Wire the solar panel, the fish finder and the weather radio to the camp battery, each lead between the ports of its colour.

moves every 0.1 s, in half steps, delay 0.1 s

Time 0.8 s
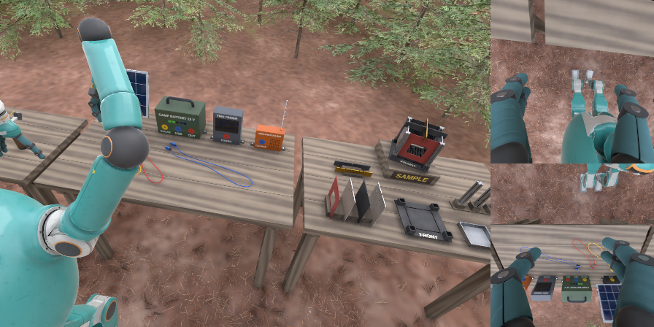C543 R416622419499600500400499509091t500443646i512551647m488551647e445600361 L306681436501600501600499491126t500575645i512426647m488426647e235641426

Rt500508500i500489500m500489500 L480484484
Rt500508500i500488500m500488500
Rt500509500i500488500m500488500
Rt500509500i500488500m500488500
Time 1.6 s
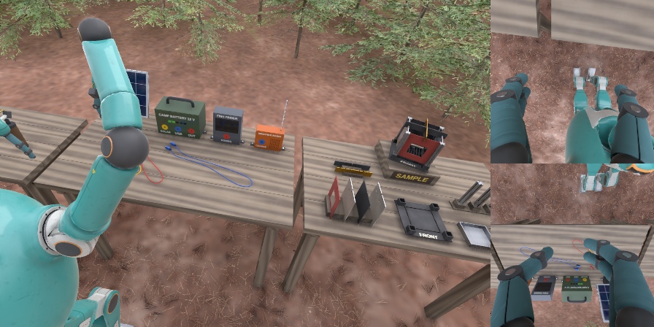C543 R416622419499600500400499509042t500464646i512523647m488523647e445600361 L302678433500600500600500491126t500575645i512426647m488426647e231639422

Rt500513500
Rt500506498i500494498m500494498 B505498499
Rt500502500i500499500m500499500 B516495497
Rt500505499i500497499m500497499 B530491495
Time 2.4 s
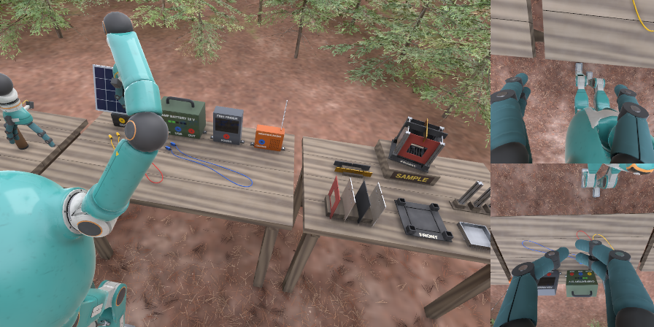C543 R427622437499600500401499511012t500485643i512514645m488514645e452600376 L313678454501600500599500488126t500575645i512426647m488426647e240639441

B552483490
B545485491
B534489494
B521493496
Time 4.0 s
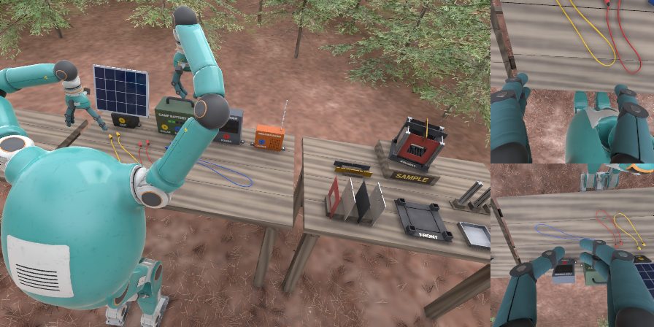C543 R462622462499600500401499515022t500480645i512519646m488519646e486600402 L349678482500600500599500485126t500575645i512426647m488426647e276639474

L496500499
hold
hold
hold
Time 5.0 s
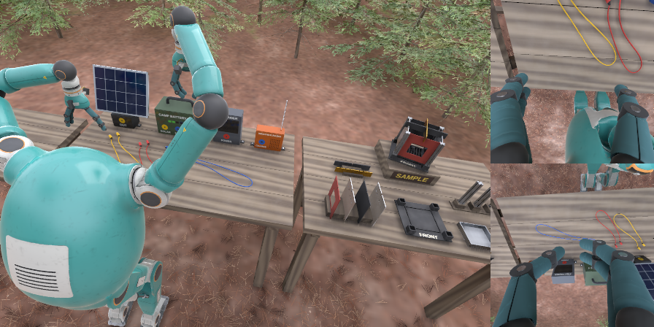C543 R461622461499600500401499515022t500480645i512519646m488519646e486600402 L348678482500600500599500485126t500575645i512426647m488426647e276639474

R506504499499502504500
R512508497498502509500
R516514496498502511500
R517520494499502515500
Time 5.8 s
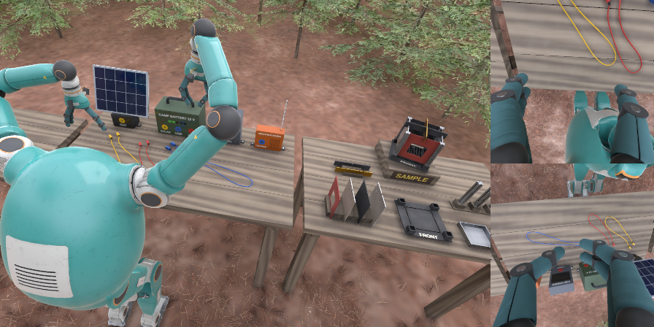C543 R467629459481598497403481518022t500480645i512519646m488519646e495606399 L348678482500600500599500485126t500575645i512426647m488426647e276639474

R520544491494502532500e551550490
R515550492492502535500e551558492
R508554492491502537500e552564495
R502556493487500540500e551574500
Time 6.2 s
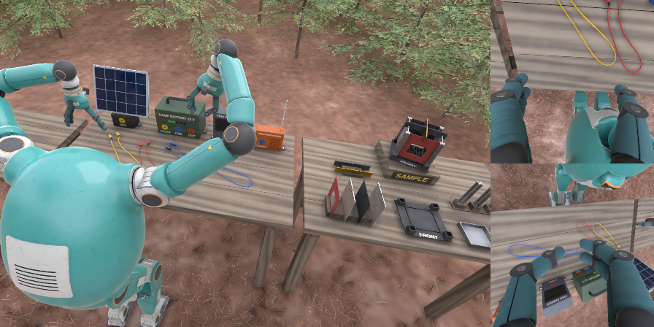C543 R470639458457590492411460522022t500480645i512519646m488519646e506617397 L348678482500600500599500485126t500575645i512426647m488426647e276639474

R494556493486496545500e548580503
R484558494487494546500
R474556494485492547500e540594513
R463554493481490548500e532596521
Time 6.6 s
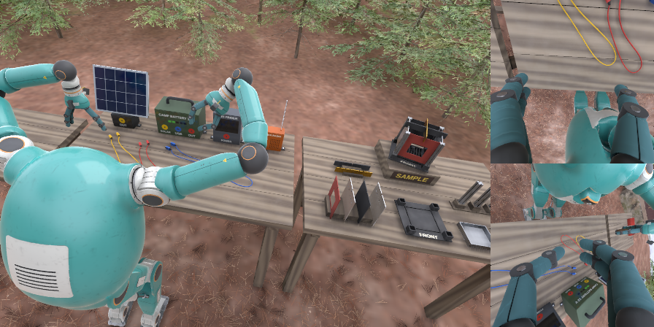C543 R466651456430569482428435525022t500480645i512519646m488519646e517635398 L348678482500600500599500485126t500575645i512426647m488426647e276639474

R453548493479486550500e525600527
R445542493479484550500e517604537
R439538494481482548500e508606541
R436540499484480543500e497606554
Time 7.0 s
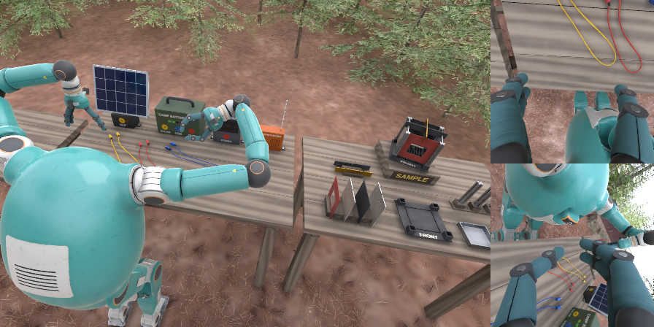C543 R455660454414536464453417530022t500480645i512519646m488519646e522657404 L348678482500600500599500485126t500575645i512426647m488426647e276639474

R433544512492478535500e487602563
R427558530504480524500e474590578
R421576548517484512500e464570587
R421590565529488499500e456546591
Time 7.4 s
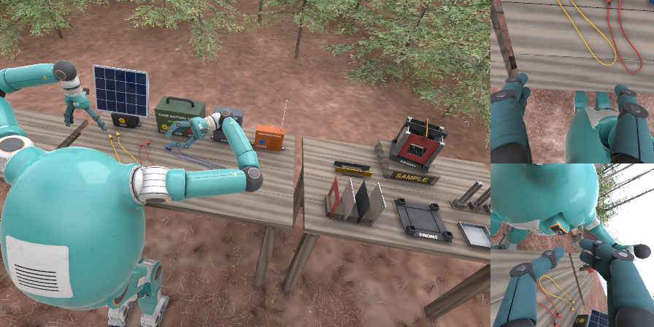C543 R439671458415515449469409526022t500480645i512519646m488519646e519679418 L348678482500600500599500485126t500575645i512426647m488426647e276639474

R427598573540490486500e452524592
R435602578546490476500e451506588
R443602580549488472500e451492584
R452596580550484469500e449480578
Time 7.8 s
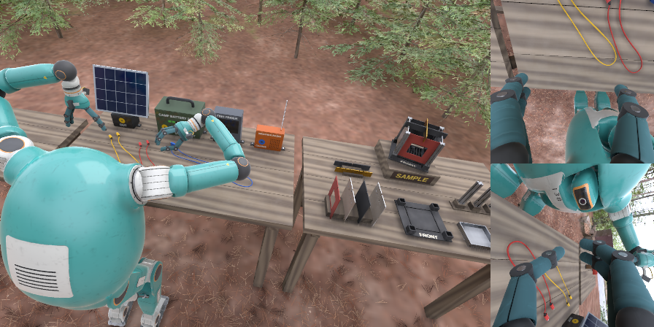C543 R423693473423538448458409495022t500480645i512519646m488519646e509686438 L348678482500600500599500485126t500575645i512426647m488426647e276639474

R459590578550482467500e448474572
R467580576549480465500e448470566
R477570574547478464500e447466560
R485558574545476464500e447462554
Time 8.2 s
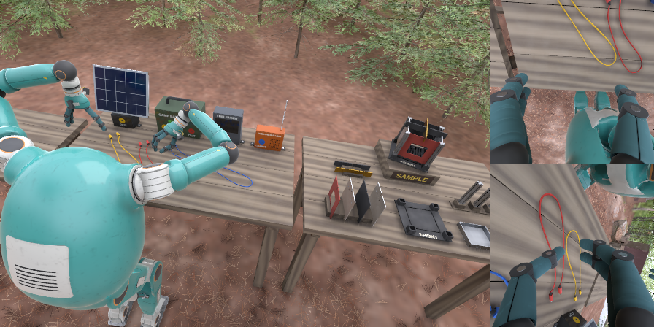C543 R414712490444571458443430457022t500480645i512519646m488519646e497681455 L348678482500600500599500485126t500575645i512426647m488426647e276640475

R492544570543476465500e449460545
R498536566539476466500e452464539
R501524564538476468500e455464534
R504516559532478470500e460466528
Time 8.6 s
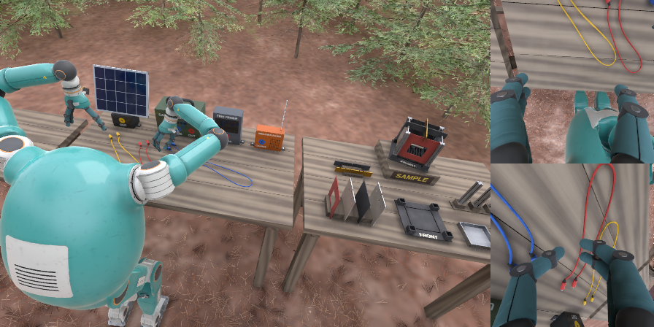C543 R413721504468591473440459431022t500480645i512519646m488519646e485673465 L348678482500600500599500485126t500575645i512426647m488426647e276639474

R505506554528480473500e464466523
R506502548525484477500e469472518
R506496540520486481500e474476512
R506496532515488484500
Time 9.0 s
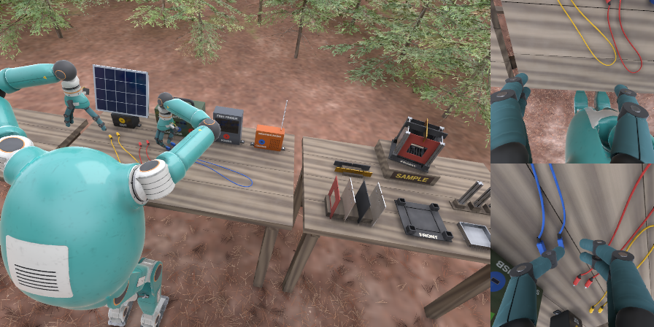C543 R415724516490599491446487417022t500480645i512519646m488519646e477666470 L348678482500600500599500485126t500575645i512426647m488426647e276639474

R503498522511492487500
R503498514508496492500
hold
hold
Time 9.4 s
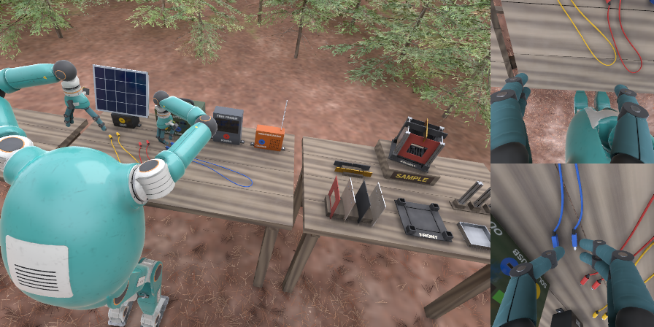C543 R416723522500600500452500413022t500480645i512519646m488519646e473664472 L348678482500600500599500485126t500575645i512426647m488426647e276639474

R503512497507498513500
R509526496512496524500
R515540492516496531500
R515546492516496533500
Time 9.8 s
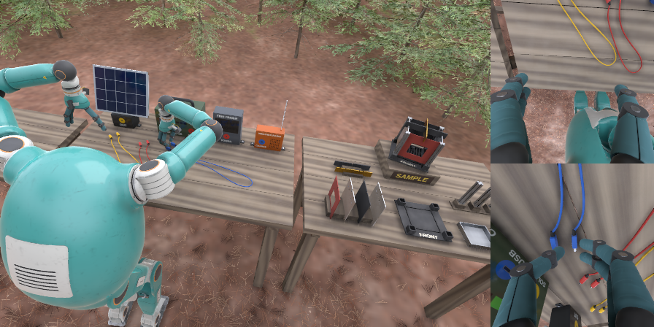C543 R417727521489599506453500412022t500480645i512519646m488519646e479666469 L348678482500600500599500485126t500575645i512426647m488426647e276639474

R509540494511496520500
R504528499t500504500i500497500m500497500
R498516500500500502500i500496500m500496500
Rt500504500
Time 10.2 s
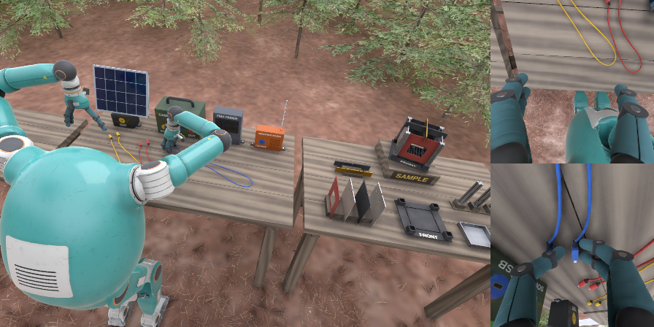C543 R418734520476596512455500411021t500480645i512519646m488519646e488673463 L348678482500600500599500485126t500575645i512426647m488426647e276639474

Rt500504500i500496500m500496500
Rt500504500i500496500m500496500
Rt500504500i500496500m500496500
Rt500504500i500496500m500496500
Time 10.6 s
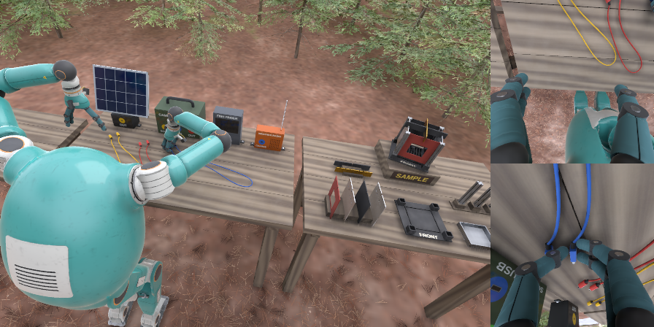C543 R418735520476596512455499411010t500486645i512514646m488513646e488674463 L348678482500600500599500485126t500575645i512426647m488426647e276639474

Rt500504500i500496500m500496500
Rt500499500i500496500m500501500
Ri500495500m500501500
Ri500495500
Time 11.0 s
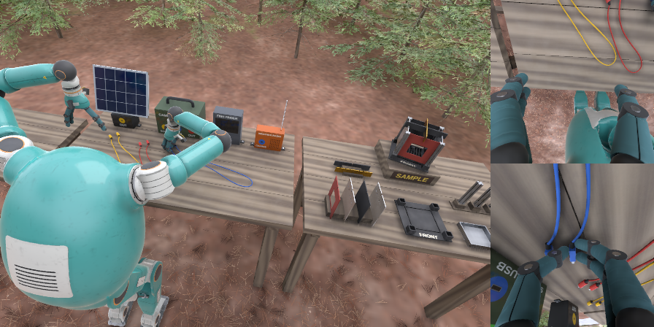C543 R418735520476596512455499411008t500487646i512512647m488513647e488674463 L348678482500600500599500485126t500575645i512426647m488426647e276639474

Ri500495500
Ri500495500
Ri500494500
Ri500494500
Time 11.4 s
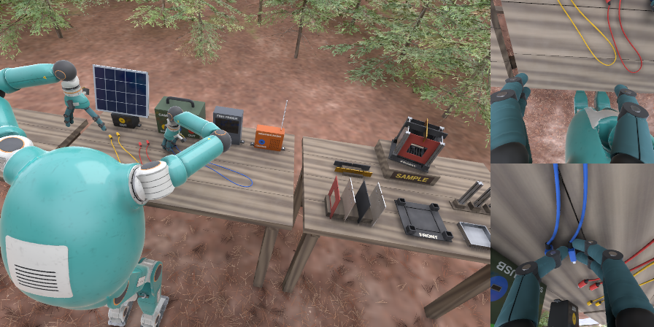C543 R418735520476596512455499411008t500486646i512508647m488513647e488674463 L348678482500600500599500485126t500575645i512426647m488426647e276639474

Rt500516493i500488494m500488495
Rt500530483i500477487m500476489
Rt500539472i500469479m500468482
hold
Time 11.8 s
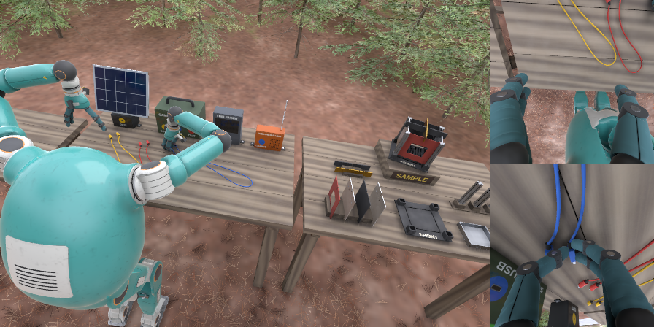C543 R418735520476596512455499411004t500488645i512506647m488511646e488674463 L348678482500600500599500485126t500575645i512426647m488426647e276639474

Rt500537474
hold
hold
R502484501
R510462500503502497500
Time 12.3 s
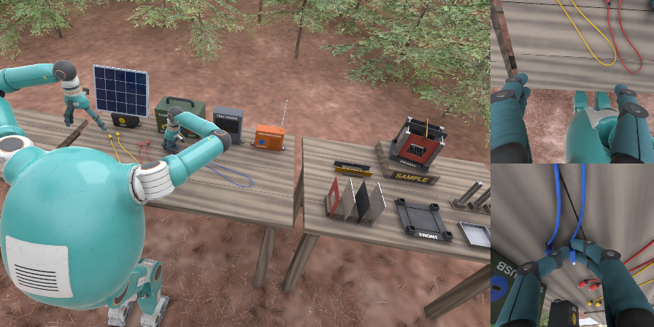C543 R418735520476596512455499411002t500489644i512506647m488511646e488674463 L348678482500600500599500485126t500575645i512426647m488426647e276639474

R538446495511512493500t500532479i500473483m500473486
R570444491518522487500t500527484i500477487m500477489
R596456489522530480500m500478489
R610472488523534478500t500529483i500476486m500476488e555460447
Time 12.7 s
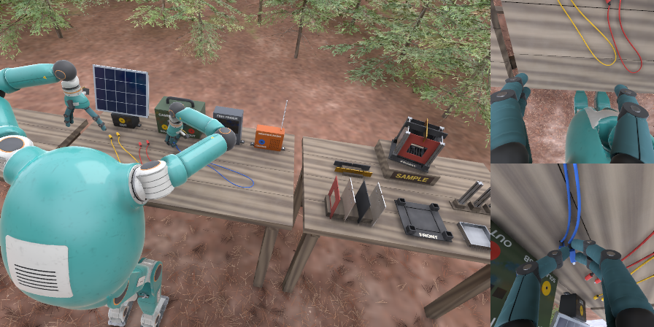C543 R424727520480596518450506414002t500489644i512506647m488511646e494667459 L348678482500600500599500485126t500575645i512426647m488426647e276639474

R616486488523536476500t500532479i500473483m500473485
R616490488522536474500t500535476i500470481m500471483
R615490489522536470500t500536474i500469479m500469482
R616492488521536468500t500532479i500472483m500473485
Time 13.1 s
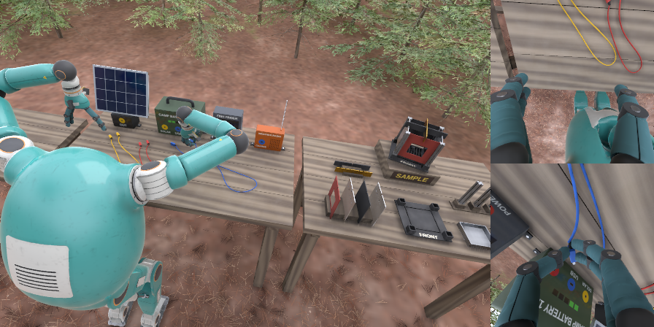C543 R452720518507592540431533436002t500489644i512506647m488511646e506661447 L348678482500600500599500485126t500575645i512426647m488426647e276640474

R616492488519536469500t500530482i500474485m500475487e519488469
R617492490517536469500t500527485i500477487m500478489e516490473
R615490490517534467500e513498478
R615494490514534466500t500529483i500476486m500476488e509504485
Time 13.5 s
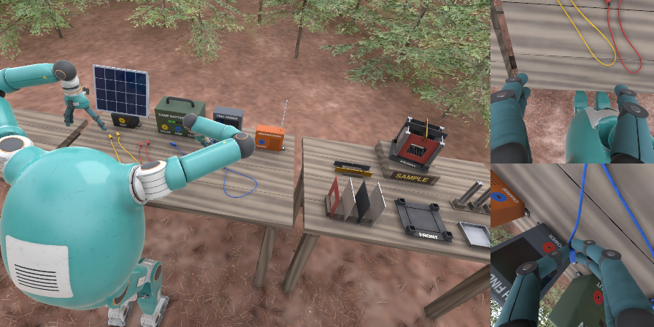C543 R478718516539580546428558462003t500489644i512506647m488511646e511658439 L348678482500600500599500485126t500575645i512426647m488426647e276639474

R615492492512534464500e504506493
R617492492512534464500e503508495
R615492492509534463500
R615494492507534463500t500528483m500477488
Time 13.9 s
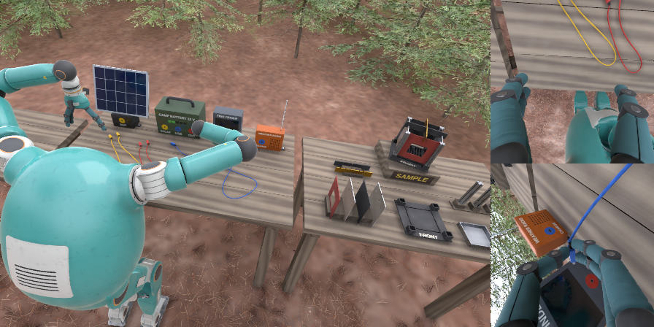C543 R504716515569561540439578486003t500489644i512506647m488511646e512659437 L348678482500600500599500485126t500575645i512426647m488426647e276639474

R610504496505530462500t500530481i500474485m500475487
R601512502505528460500t500533477i500472482m500472484e484532527
R574536515505522462500t500536474i500469480m500469482e467536551
R544552526506514464500e454542565
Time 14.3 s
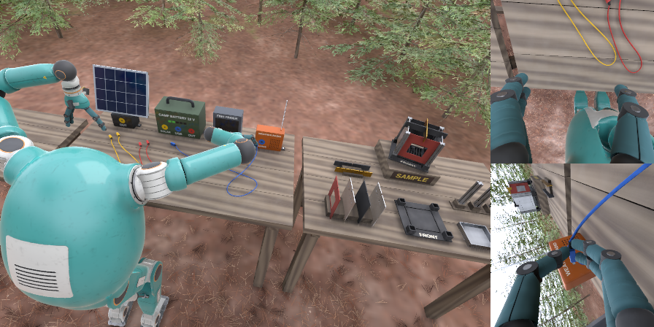C543 R529716514590536523462593503002t500489644i512506647m488511646e511665440 L348678482500600500599500485126t500575645i512426647m488426647e276639474

R517550527503506470500e453538559
R503534520502502481500e462524540
R499522513502500491500e475512525
R499516506501500496500t500532479i500472483m500473485e483504516
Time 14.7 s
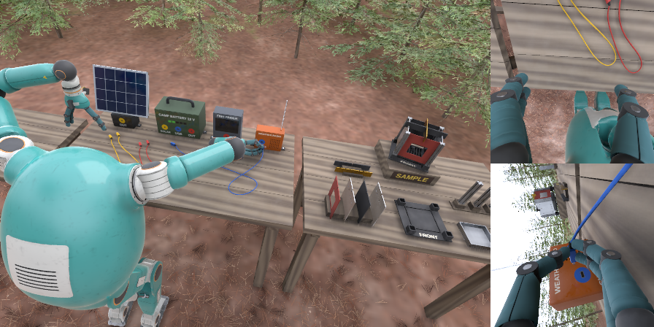C543 R535725519597515518484598508002t500489644i512506647m488511646e501672451 L348678482500600500599500485126t500575645i512426647m488426647e276639474

Rt500527484i500476486m500477488e490498511
R500504502t500526485i500477487m500478489
R500502500e497496505
R500502498500500500500e494490508
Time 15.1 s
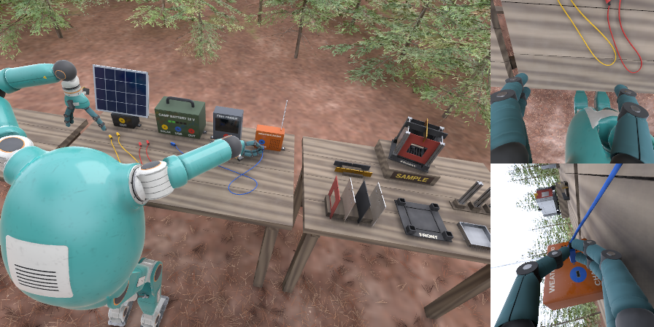C543 R535727520598512518486599509002t500489644i512507647m488511646e499673454 L348678482500600500599500485126t500575645i512426647m488426647e276639474

hold
hold
R500502500
hold
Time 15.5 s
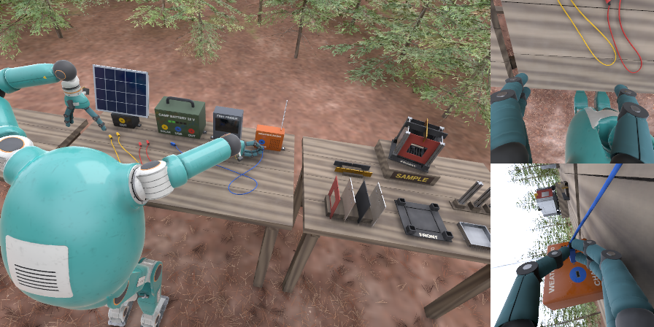C543 R535727519598512518486599509003t500489644i512506647m488511646e498671455 L348678482500600500599500485126t500575645i512426647m488426647e276639474

R499500502
R497502515500506502500e481502517
R495504528499510504500e465504533
R493504537499512504500e457512535
R495504538499510504500
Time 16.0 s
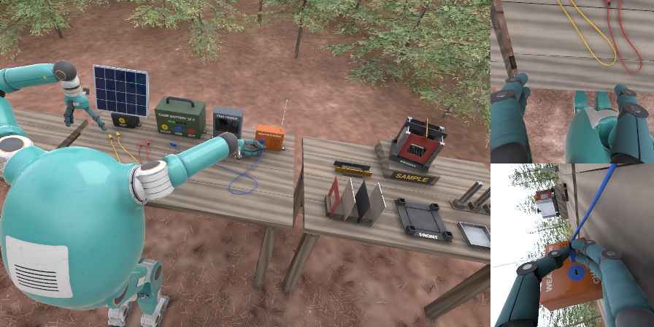C543 R535727522598514514485598509003t500489644i512506647m488511646e494672458 L348678482500600500599500485126t500575645i512426647m488426647e276639474

R499502529
R502502518500502502500
R503500514
R501500514t500528483i500475486m500476488
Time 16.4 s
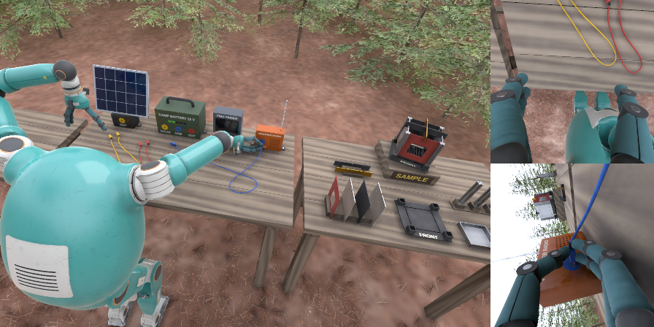C543 R534728529598516508484598510003t500489644i512507647m488511646e488675463 L348678482500600500599500485126t500575645i512426647m488426647e276639474

R502500516t500531480i500472483m500474486
R503500520t500534476i500470480m500471483
R504500524t500536474i500468479m500470482
R504502524t500535475
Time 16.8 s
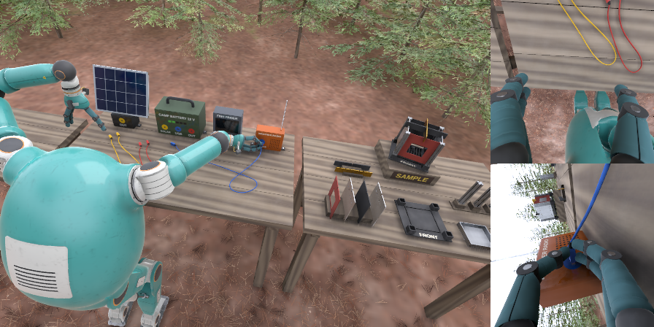C543 R534728530598516507483598510002t500489644i512507647m488511646e486677464 L348678481500600500599500485126t500575645i512426647m488426647e276639474

R504500524i500468480
hold
hold
R501502512
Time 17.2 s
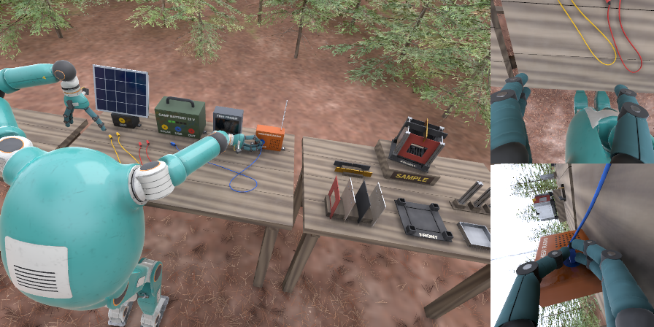C543 R535728531598516507484598510002t500490644i512507647m488510646e485678465 L348678481500600500599500485126t500575645i512426647m488426647e276639474

R500502508
R499502504
R498502500i500469480m500470483
R498502500t500527484i500478487m500478489
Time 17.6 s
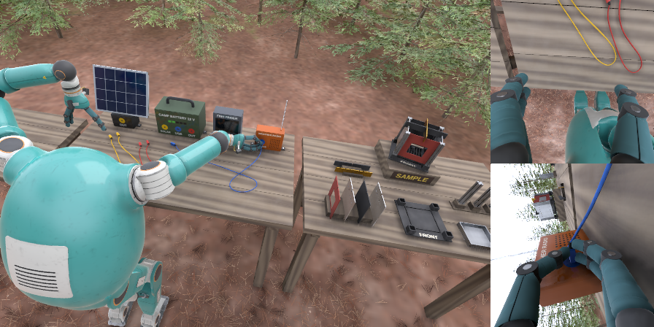C543 R535728531598516508483598510002t500490644i512507647m488510646e486677464 L348678481500600500599500485126t500575645i512426647m488426647e276639474

Rt500508496i500496496m500494497
Rt500493501i500510499m500506500
Rt500491502i500512500m500508501
Rt500491502i500512501m500508501
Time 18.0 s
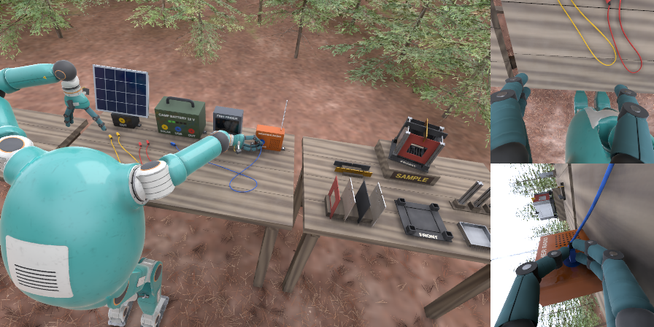C543 R534728531598516509483598510006t500488644i512509646m488512646e486676464 L348678482500600500599500485126t500575645i512426647m488426647e276639474

Ri500506501m500504501
Rt500499500m500501500
hold
hold
R486498495t500501500
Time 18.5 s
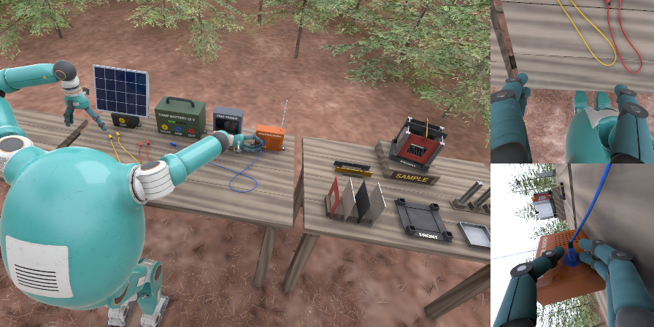C543 R534728531598516509483598510021t500480646i512518646m488519647e486676464 L348678482500600500599500485126t500575645i512426647m488426647e276639474

R470490489499500504500
R463470476498498519500e532432486
R465448459498498535500e555396464
R475442448496500559500i500499500
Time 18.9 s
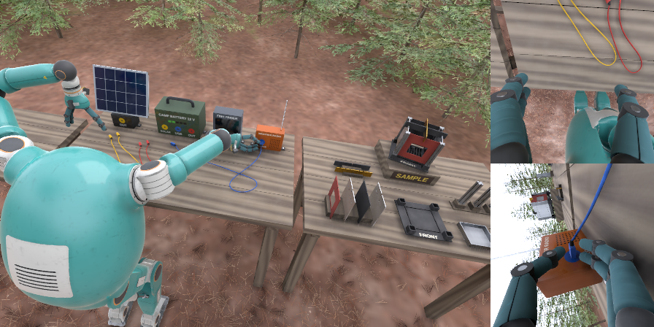C543 R529725528597522510477597509021t500481645i512519647m488518647e489670463 L348678482500600500599500485126t500575645i512426647m488426647e276640474

R484446450494502576500
R492458459492506584500
R498468467492508586500
R503474468497510587500
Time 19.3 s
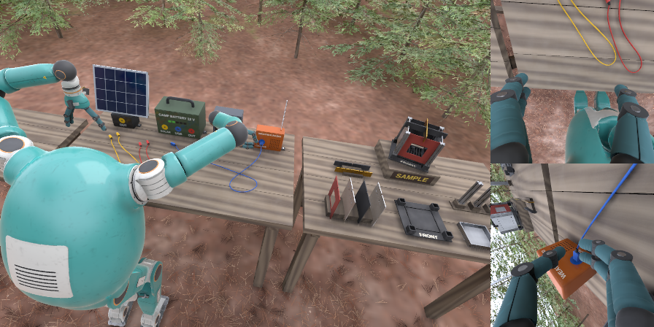C543 R525715517574567506433574505020t500481645i512518647m488518647e505651447 L348678482500600500599500485126t500575645i512426647m488426647e276639474

R504476464498512585500
R503464446501512578500
R498452424502512567500
R493442411503508545500
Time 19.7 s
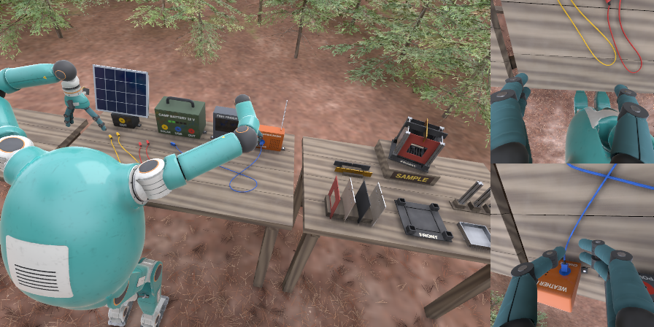C543 R524710508521598500403521510020t500481645i512518647m488518647e512647433 L348678482500600500599500485126t500575645i512426647m488426647e276639474

R491440403501504520500
R488440402499502506500
R489440404499500502500
R491440403
